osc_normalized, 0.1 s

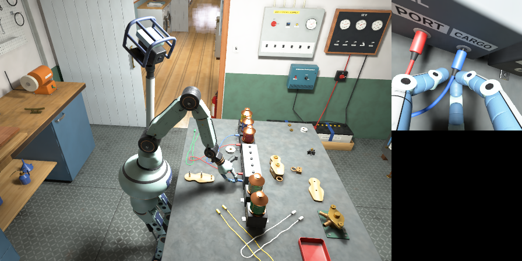R 500 -42 45, 60 -11 -79, -17 -98 1, 7, tips 0 -21 146, 6 3 148, -7 3 148. Base. Camera 352 -1206 1196, -7 82 -57, 100 9 1

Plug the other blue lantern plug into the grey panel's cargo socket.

[0.000, 0.000, 0.000, 0.000, 0.000, 0.000, 1.00, 0.000, 0.009, 0.000, 0.000, 0.000, 0.000, 0.000, 0.000, 0.000, 0.000, 0.000, 0.000]
